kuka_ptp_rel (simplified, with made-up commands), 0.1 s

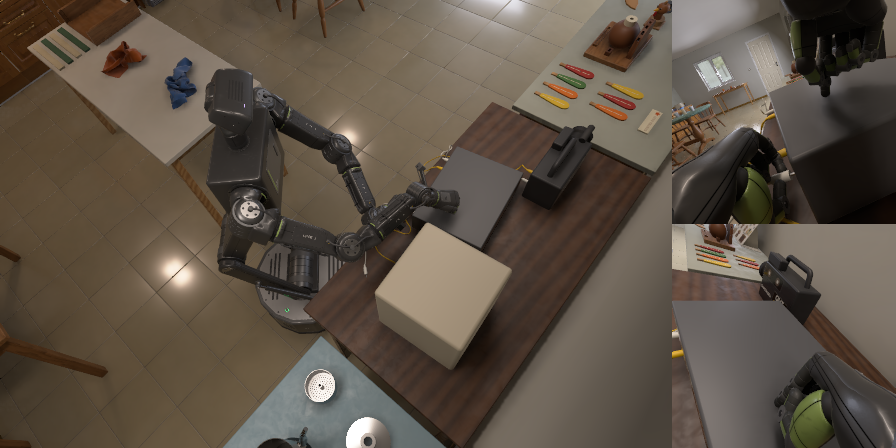R joints 61 11 -63 59 37 -53 49, 658 -20 108, 2 24 -97, 100 3 3, 0, tips 21 44 80, 17 50 125, 6 44 75, -10 41 66, -22 39 60. L joints 50 -6 -88 59 -5 -98 132, 546 0 28, 45 10 -89, -51 -79 -35, 0, tips 11 -38 105, 19 -57 109, 7 -45 63, -10 -44 55, -22 -42 50. Torso joints 467. Base. Camera 445 -843 1501, -12 48 -87, 99 -1 -14

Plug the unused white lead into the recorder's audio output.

R: SET_index({index_x 0.8, index_y -1.6, index_z 0.4})
